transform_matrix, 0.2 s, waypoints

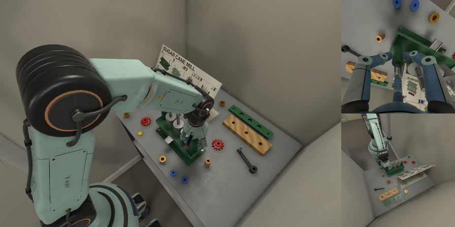R 438 -30 1006, 1 -2 -100, 9 100 -1, 27, tips 0 -23 145, 19 10 145, -18 10 145. Base. Camera 193 -245 1659, 32 48 -82, 77 -63 -7
matrix: -0.996 0.089 0.009 0.438 0.089 0.996 -0.016 -0.030 -0.010 -0.015 -1.000 1.006; gripper: 0.027; thumb: 0.000 -0.023 0.145; index: 0.019 0.010 0.145; middle: -0.018 0.010 0.145
base: 0.000 0.000 0.000

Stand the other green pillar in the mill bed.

gripper: 0.031; thumb: 0.000 -0.024 0.145; index: 0.021 0.012 0.146; middle: -0.020 0.012 0.145
